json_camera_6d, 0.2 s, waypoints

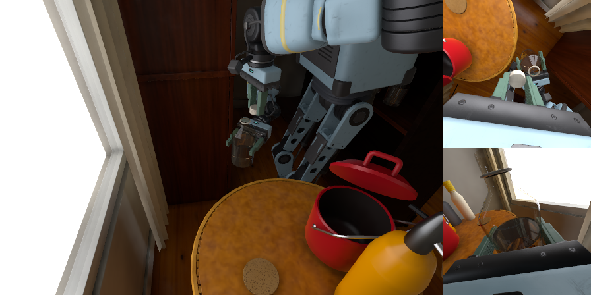R 63 -3 773, -55 63 -55, -83 -35 43, 79. L 96 -112 644, 1 78 63, -45 -56 70, 32. Camera 1259, 0 -78 -63
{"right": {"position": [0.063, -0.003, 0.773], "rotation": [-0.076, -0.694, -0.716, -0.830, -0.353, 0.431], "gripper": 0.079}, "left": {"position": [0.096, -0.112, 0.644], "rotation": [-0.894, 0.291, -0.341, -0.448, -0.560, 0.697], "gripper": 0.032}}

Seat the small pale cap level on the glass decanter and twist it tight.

{"right": {"position": [0.063, -0.003, 0.772], "rotation": [-0.086, -0.689, -0.720, -0.829, -0.351, 0.435], "gripper": 0.069}, "left": {"position": [0.081, -0.135, 0.664], "rotation": [-0.888, 0.298, -0.349, -0.459, -0.558, 0.691], "gripper": 0.000}}
